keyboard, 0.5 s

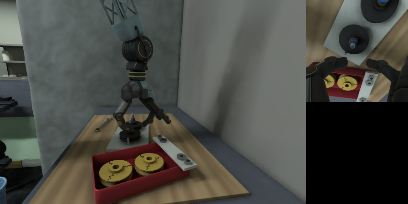R -55 210 520, 0 100 0, 84 0 54, 42, tips 0 -33 158, 30 124 158, 0 31 160, -30 124 157. Camera 299, 1 21 98, 100 -2 0

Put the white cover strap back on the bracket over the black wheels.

> d77 r8 s70 e5 index 0 1 -1
